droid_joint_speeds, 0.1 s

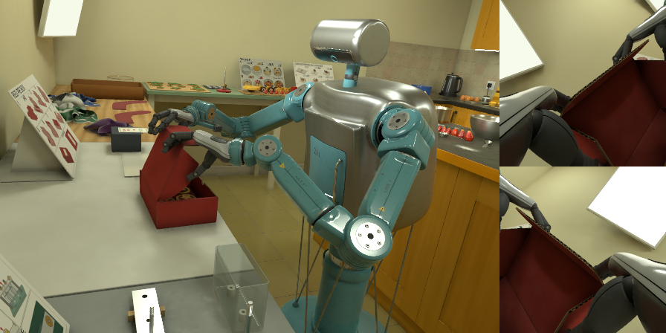R joints 52 44 -33 112 57 -31 3, 623 -133 165, 55 47 -69, 52 45 73, 82, tips 13 0 125, 20 98 127, 5 95 125. L joints 53 31 -42 120 14 -48 36, 607 52 162, 62 -37 -69, -59 36 -72, 73, tips 14 -5 125, 21 -93 126, 4 -93 125. Torso joints 189. Base. Camera 784 923 458, -36 -88 -31, -93 35 10

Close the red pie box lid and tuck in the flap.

[0.32, 0.18, -0.41, -0.24, 1.13, -0.12, -0.94, 0.25, 0.002, 0.019, 0.002, -0.001, -0.013, 0.000, 0.000, -0.018, 0.000, 0.28, 0.28, -0.31, -0.15, 0.85, 0.21, -0.37, 0.33, 0.001, -0.017, -0.001, 0.000, 0.016, 0.000, 0.000, 0.019, 0.001, 0.000, 0.000, 0.000, 0.00]
